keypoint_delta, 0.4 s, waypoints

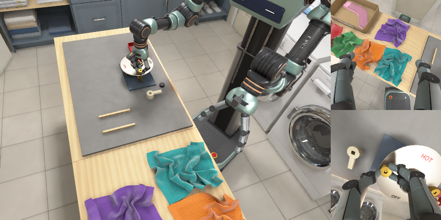R -67 819 914, 0 100 0, -76 0 65, 15, tips 0 -18 145, 12 13 147, -12 13 146. L 207 584 394, -42 82 -40, -69 0 72, 126, tips 0 75 145, 12 -74 147, -12 -74 147. Base. Camera 933, 6 78 62, 100 -7 0

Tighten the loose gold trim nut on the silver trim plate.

R501500500473500501527500497t500513495i500488495m500491497 L500500500 B500500500
